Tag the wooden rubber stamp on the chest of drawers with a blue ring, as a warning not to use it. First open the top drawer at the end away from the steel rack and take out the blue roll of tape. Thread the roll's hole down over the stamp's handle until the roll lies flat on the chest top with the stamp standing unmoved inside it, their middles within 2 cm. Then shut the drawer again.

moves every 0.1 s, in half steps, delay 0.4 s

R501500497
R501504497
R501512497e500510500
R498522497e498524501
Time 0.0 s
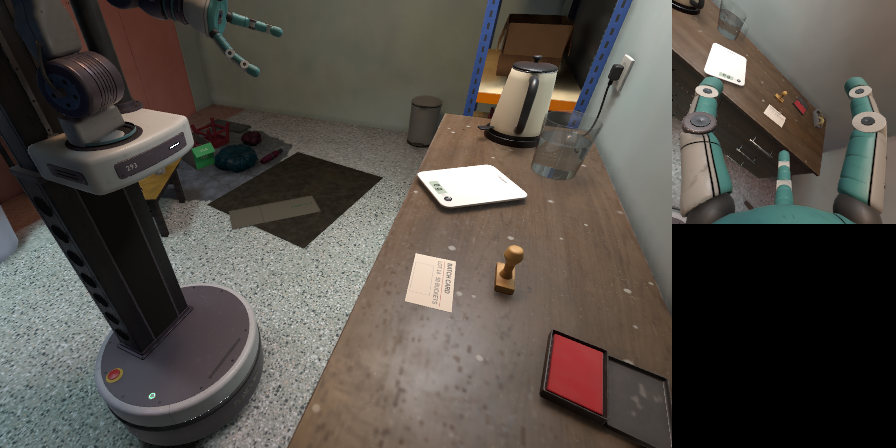C537 R476518410595528486490485402119t500431623i559534623m441534623e376468425

R498534497e496538500
R501542497e500544500
R501554497e506546499
R501554497e508544498
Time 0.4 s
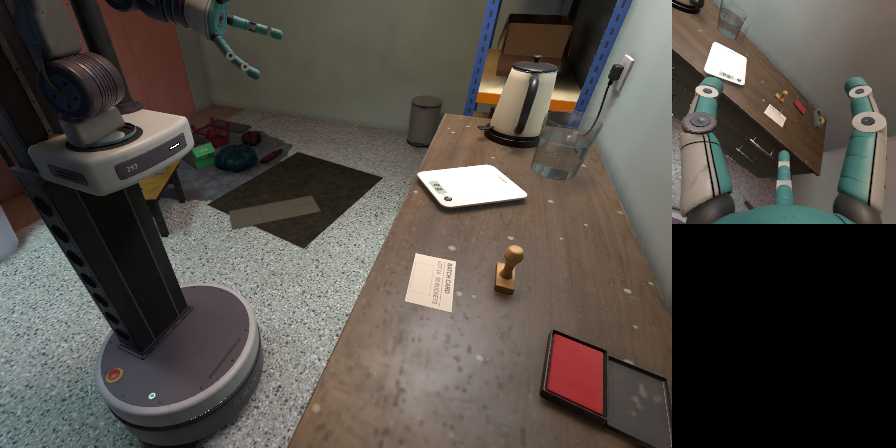C537 R476521410595528486490485402119t500431623i559534623m441534623e377470425

R501550497e504544500
R501548497e502544499
R498548497e500546500
R498548497e498546501
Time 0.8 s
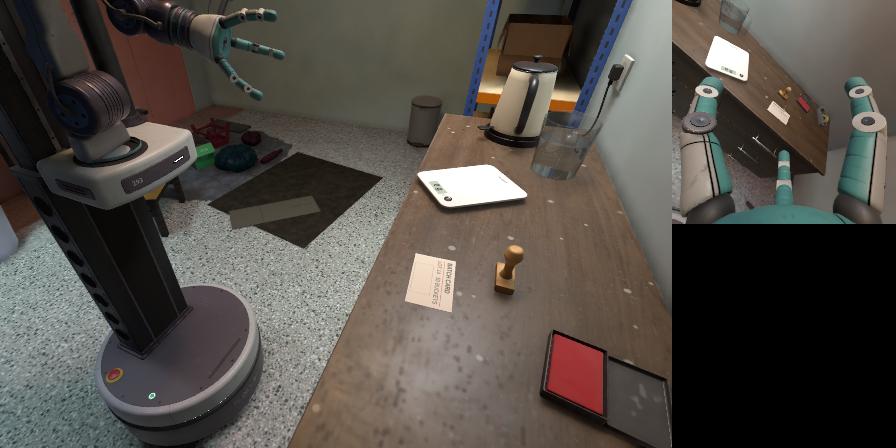C537 R476529410595528486490485402119t500431623i559534623m441534623e377477425

R499546498e498548501
R501546497e500546500
R501546497e500546500
R501546497e500546500
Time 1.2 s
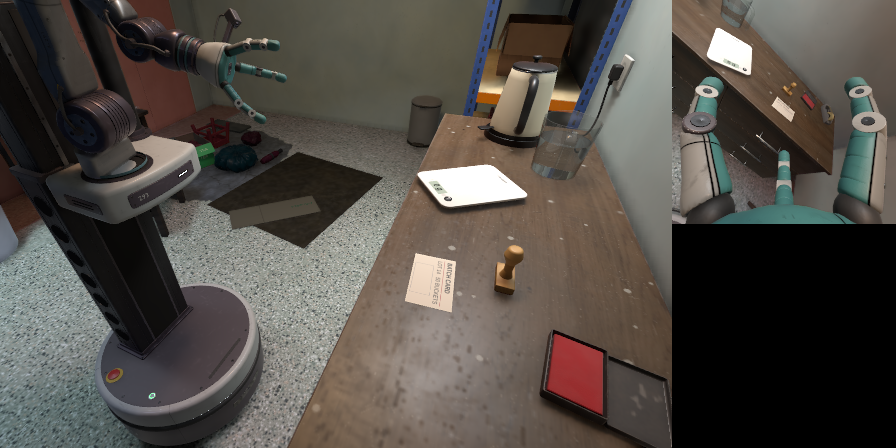C537 R476540410595528486490485402119t500431623i559534623m441534623e378488425

R499546498e500546500
R499544498e498546501
R498546497e500544500
R501544497e500546500
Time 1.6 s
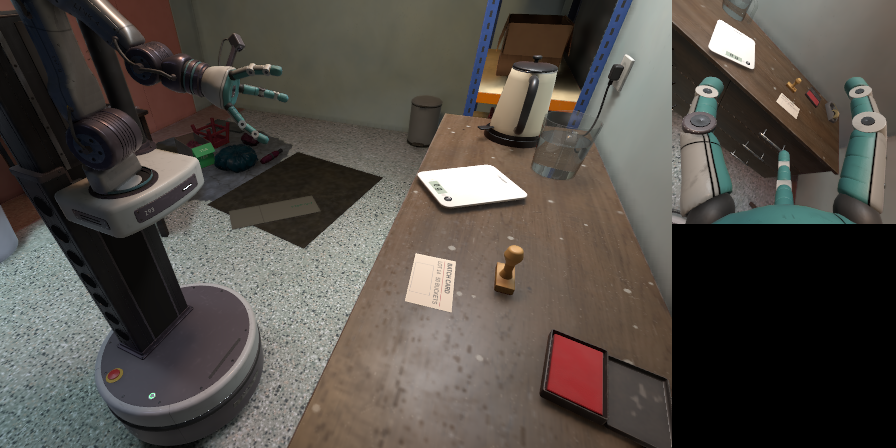C537 R476550410595528486490485402119t500431623i559534623m441534623e378498425

R501546497e500546500
R501544497e500546500
R498544497e498546501
R499536498e494546501
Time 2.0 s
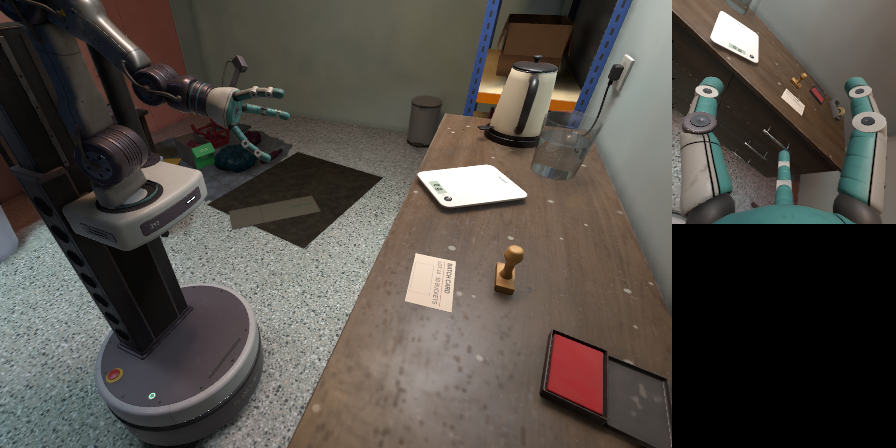C537 R476559410595528486490485402119t500431623i559534623m441534623e378507425

R499526498e491538500
R501514497e494522501
hold
hold
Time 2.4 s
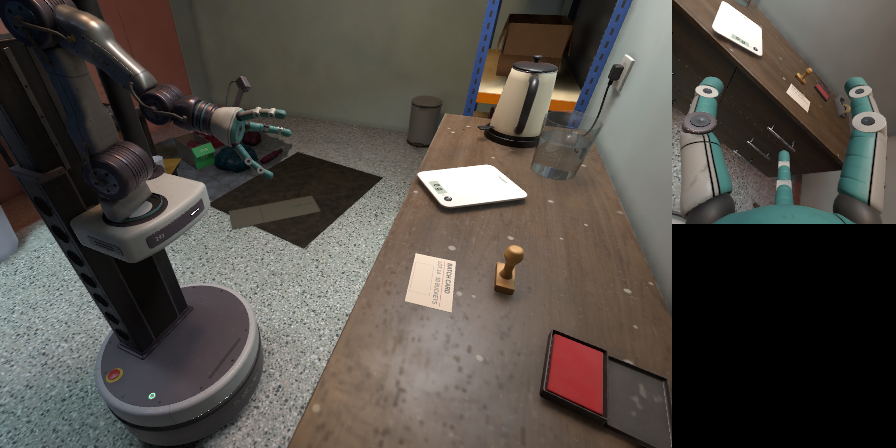C537 R476567410595528486490485402119t500431623i559534623m441534623e377516425

R500504496503500501500t500501500i499500500m501500500
R504512486509506504500t500512500i490494500m510494500
R508522477516510507500
R512534464524516510500t500511499i491495499m509495499
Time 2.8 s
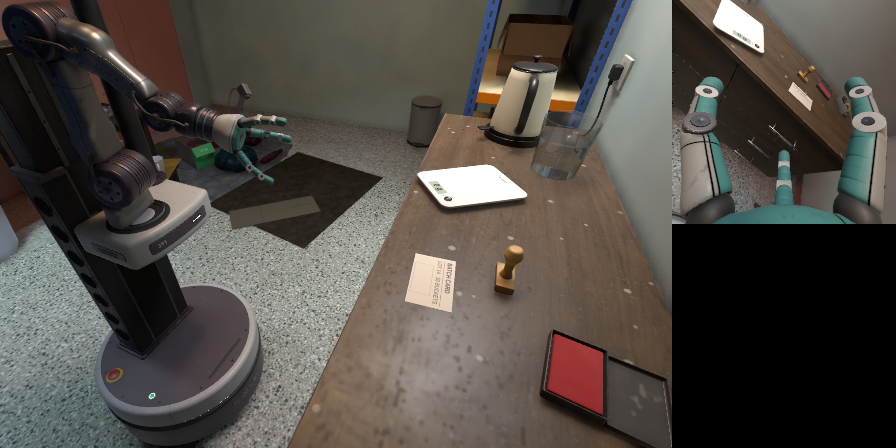C537 R476569410595528486490485402119t500431623i559534623m441534623e376519425

R514544455529520511500t500507499i491495499m509495499
R517548449531524510500t500506500i490494500m510494500
R517548449532524508500t500505500i489494500m511494500
R516548447531526506500t500505500i489494500m511494500
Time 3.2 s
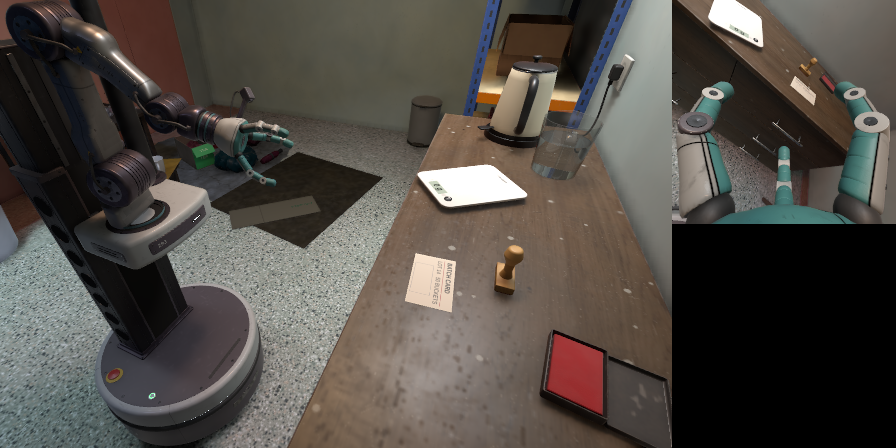C537 R477573406593533483484494402100t500443623i549528623m451528623e380519424

R515550448532526505500t500506500i490494500m510494500
R516548447531526506500t500508500i496497500m504497500
R515548448531526506500t500509500i496498500m504498500
R514548447530528504500t500509500i497498500m503498500
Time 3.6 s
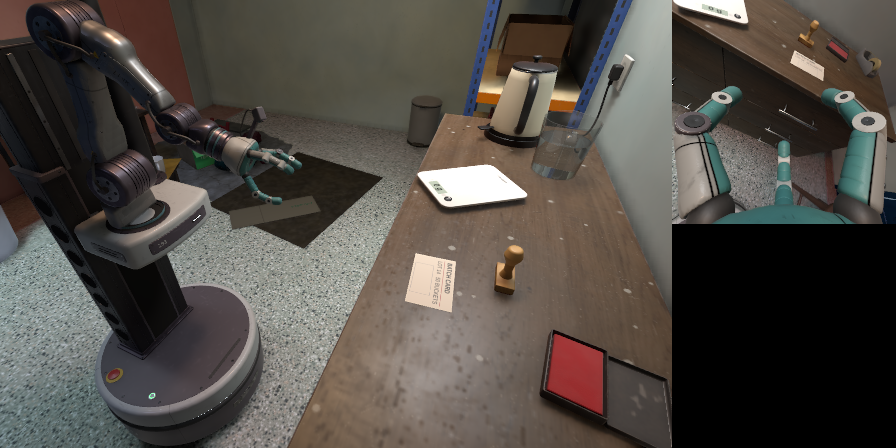C537 R481583397587543476467513406078t500450623i538522623m462522623e391519422

R514548447530528504500t500502500i499500500m501500500
R515548448530528504500t500507499i488493497m512493497
R516546450530528504500t500504500i498499500m502499500
R515546448530528504500t500510498i489494497m511494497
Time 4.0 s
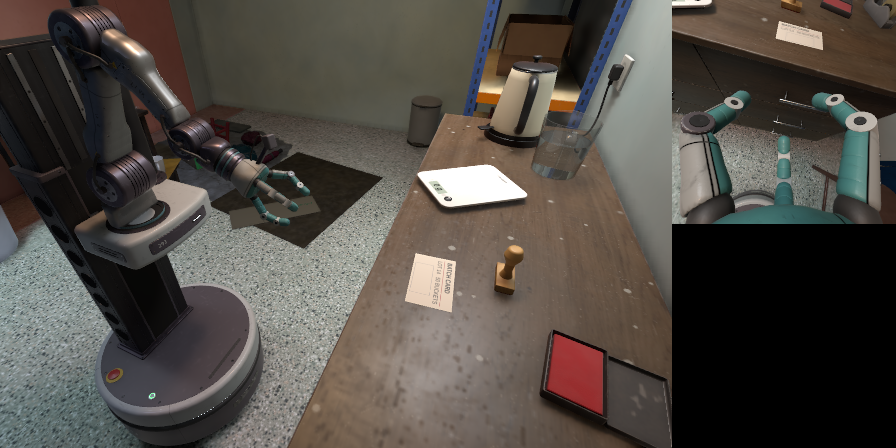C537 R484593387580552470450531419062t500460623i532518623m468518623e401521417

R515548448528528505500t500501500i504502501m496502501
R513548449528528505500
R513546449527530503500t500497501
R515546448529530502500
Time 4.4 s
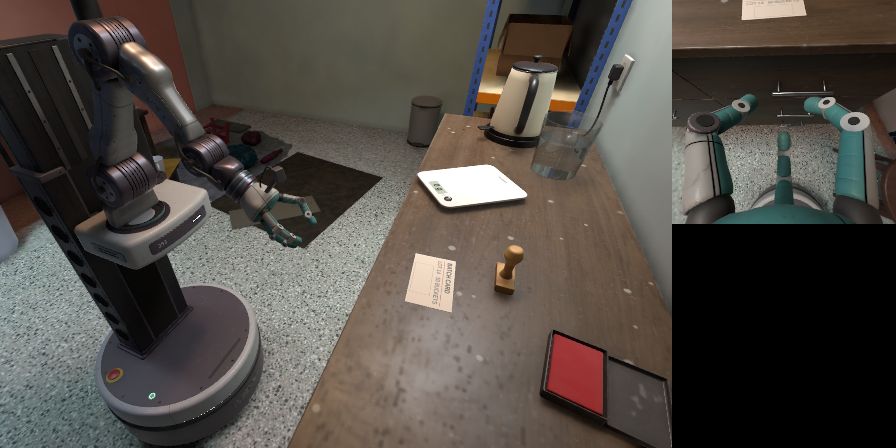C537 R487603377573560467435545438049t500466623i526515622m474515622e411525411

R515548448527530503500
R515548448527530503500
R515546448526532501500
R515546448526532501500
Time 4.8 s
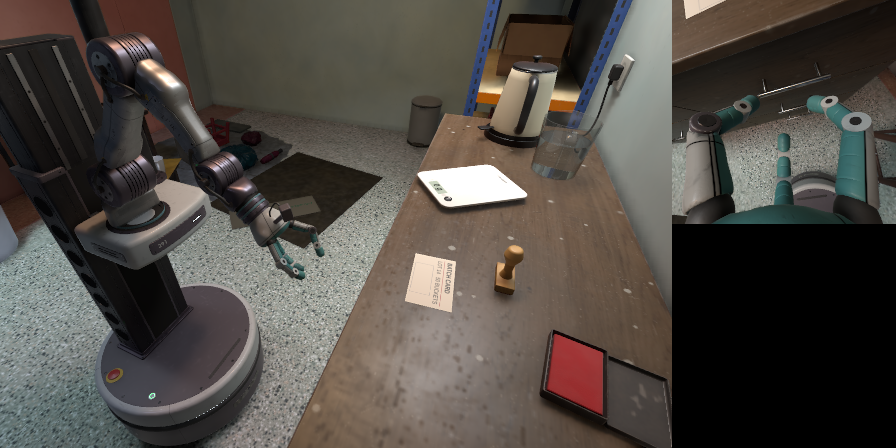C537 R490613368564569466424553462054t500466623i529517623m471517623e419531405

R513546449524530502500
R510540456520526503500
R507530467514520501500
R503516480509512500500
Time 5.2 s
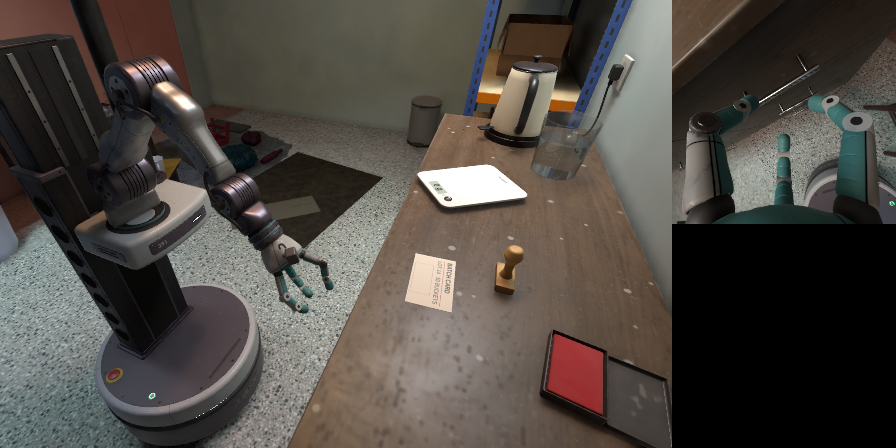C537 R494623358555577467417555490055t500465623i529517623m471517623e427539398

hold
hold
hold
hold
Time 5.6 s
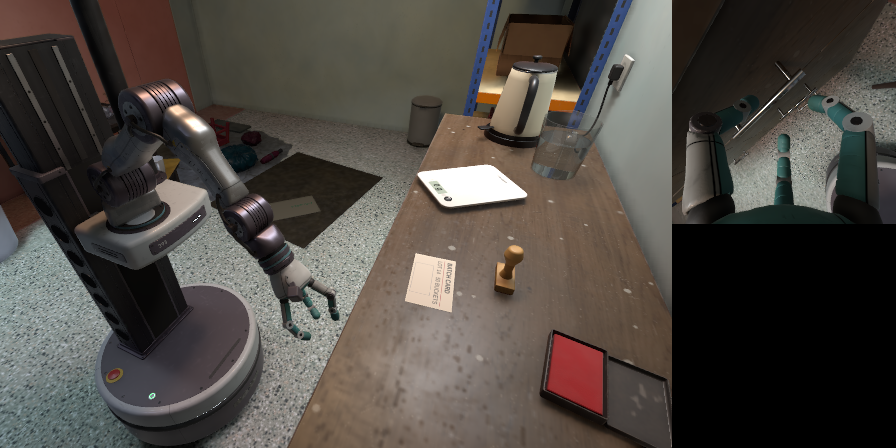C537 R496630351549581468416554509055t500465623i529517623m471517623e431545393

hold
hold
R497498499
hold
R497498499
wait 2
R503510498
R510522497
R519536494
R526546493
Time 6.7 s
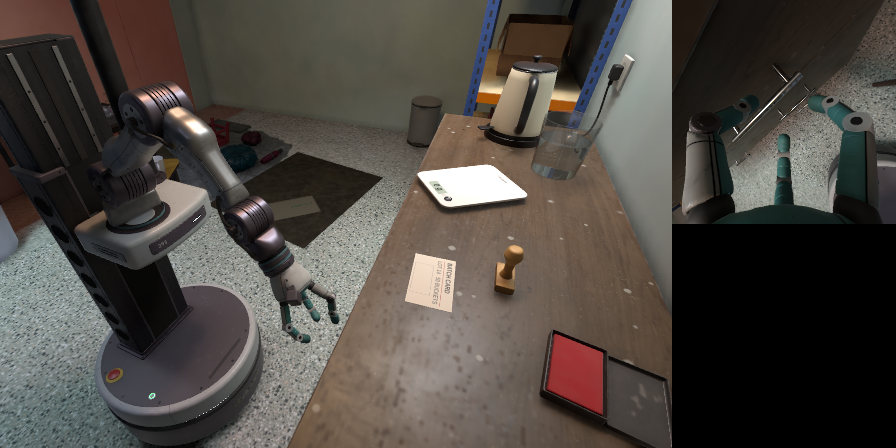C537 R495629351549581468417554509055t500465623i529517623m471517623e431545393

R526554493
R522554495
R514546497
R508540498500500500500
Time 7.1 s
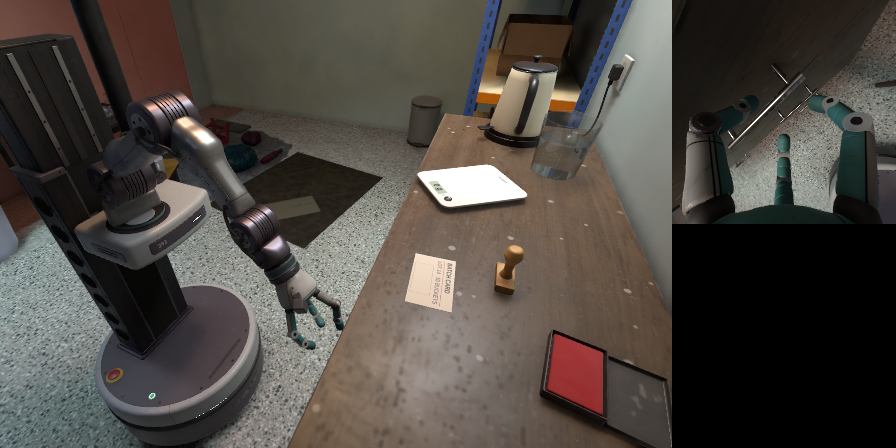C537 R499636350549581468417554509055t500465623i529517623m471517623e435551391

R502536499
R498530501
R489518504
R475508509
